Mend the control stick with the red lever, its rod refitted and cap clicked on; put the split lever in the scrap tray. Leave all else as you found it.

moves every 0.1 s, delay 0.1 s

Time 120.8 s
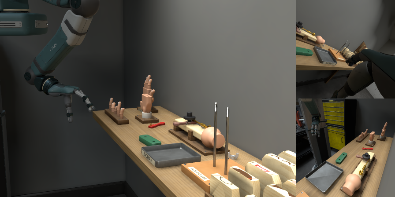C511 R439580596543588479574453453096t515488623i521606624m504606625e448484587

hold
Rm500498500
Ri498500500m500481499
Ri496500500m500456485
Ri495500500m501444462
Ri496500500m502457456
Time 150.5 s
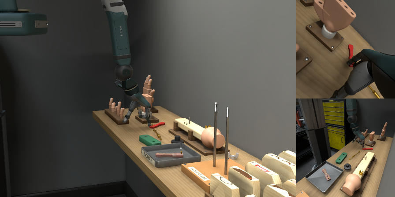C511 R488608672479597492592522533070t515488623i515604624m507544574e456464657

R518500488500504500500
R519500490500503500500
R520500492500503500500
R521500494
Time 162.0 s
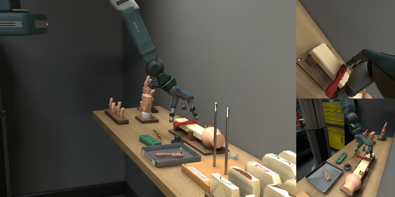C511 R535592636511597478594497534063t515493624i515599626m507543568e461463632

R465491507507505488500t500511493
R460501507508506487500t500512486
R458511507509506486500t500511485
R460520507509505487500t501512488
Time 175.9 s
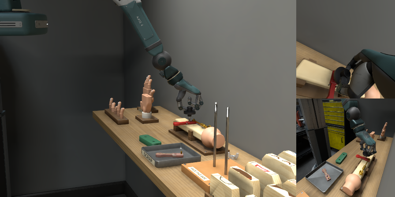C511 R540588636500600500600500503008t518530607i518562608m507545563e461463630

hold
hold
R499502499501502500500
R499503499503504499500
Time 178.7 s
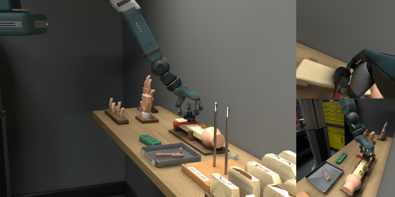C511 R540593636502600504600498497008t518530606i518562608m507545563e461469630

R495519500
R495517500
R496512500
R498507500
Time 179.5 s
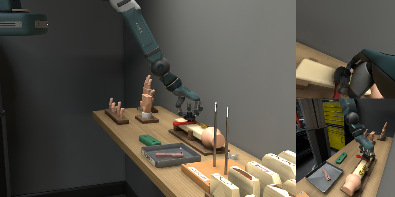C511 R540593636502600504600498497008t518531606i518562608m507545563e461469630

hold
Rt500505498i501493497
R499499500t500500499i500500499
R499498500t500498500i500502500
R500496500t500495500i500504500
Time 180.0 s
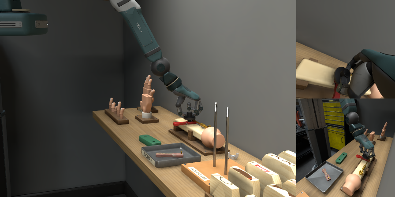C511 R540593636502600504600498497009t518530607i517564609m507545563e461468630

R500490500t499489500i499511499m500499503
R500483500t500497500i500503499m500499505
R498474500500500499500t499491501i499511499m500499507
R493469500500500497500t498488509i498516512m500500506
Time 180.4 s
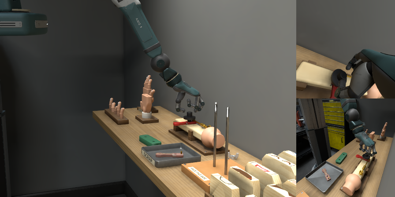C511 R540586636502600504600498497019t517523607i517571608m507544568e461461630

R482467500499499493500t499480516i498528517m500500506
R470469500498498488500t500471514i499526513
R462474500498498485500t500477508
R459479501498498484500t500485501i500508499m500500501
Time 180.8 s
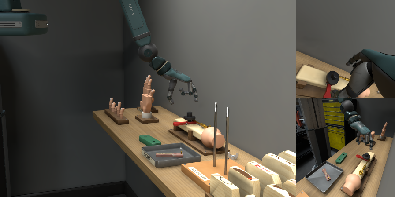C511 R532575636515599503599485499059t516498623i515600624m507544573e459449630

R459483501498498484500t499494500i500504500
R462485500498498485500
R470487500499499488500
R479491500499499491500
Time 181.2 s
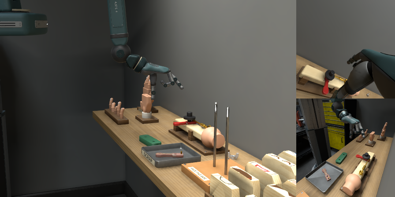C511 R516567635536593501593464502072t515487623i515606624m507543574e457441630

R489496501
hold
R500501500
hold
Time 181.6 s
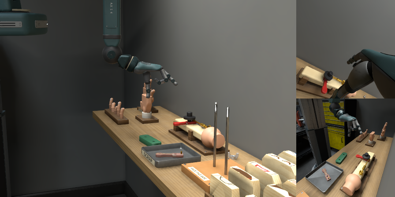C511 R512565636542591501591458503072t515488623i515606624m507543574e457441630

hold
hold
hold
hold
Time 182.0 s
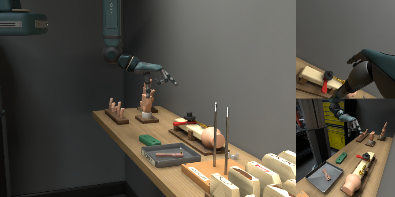C511 R512565636542591501591458503072t515488623i515606624m507543574e457441630

hold
hold
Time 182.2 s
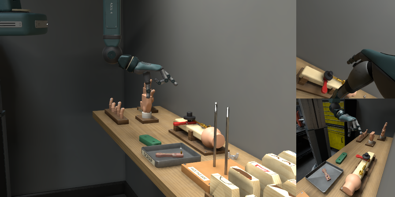C511 R512565636542591501591458503072t515488623i515606624m507543574e457441630

hold
hold
hold
hold
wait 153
done
